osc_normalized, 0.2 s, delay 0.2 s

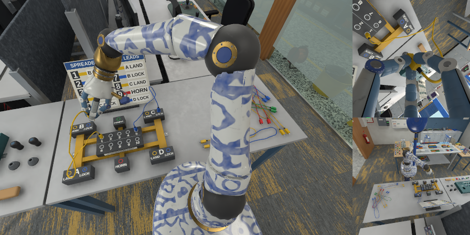R 393 343 1140, -27 52 -81, -37 72 59, 7, tips 0 -9 145, 12 5 146, -11 6 146. Base. Camera 10 137 1584, 57 -13 -81, -23 -97 0

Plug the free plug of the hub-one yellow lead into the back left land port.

[0.000, 0.000, 0.000, 0.000, 0.000, 0.000, 1.00, 0.000, 0.000, 0.000, 0.000, 0.000, 0.000, 0.000, 0.000, 0.000, 0.000, 0.000, 0.000]
